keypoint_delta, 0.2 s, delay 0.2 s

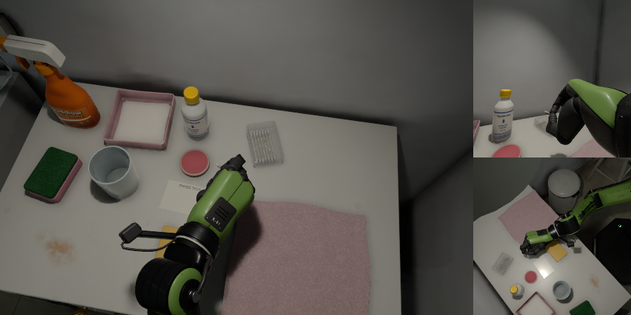R -22 576 272, 3 67 74, 70 -55 46, 0, tips 17 39 106, 19 51 108, 7 45 63, -10 43 56. Camera 677, 0 89 45, 100 1 0

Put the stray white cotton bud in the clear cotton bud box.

R531470566489524472495532470t501503498i501496497m500500500r500500500
